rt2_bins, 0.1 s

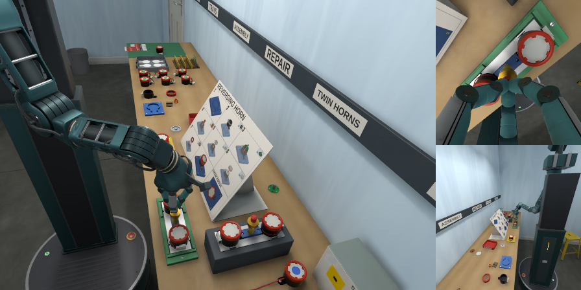R 326 356 100, 1 1 -100, 25 -97 -1, 0, tips 0 -7 153, 7 4 153, -7 4 154. Base. Camera 811 277 685, -74 29 -60, 30 95 8

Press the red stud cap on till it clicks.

0 128 128 127 128 128 128 255 128 128 128 128 128 128 128 128 128 128 128 128
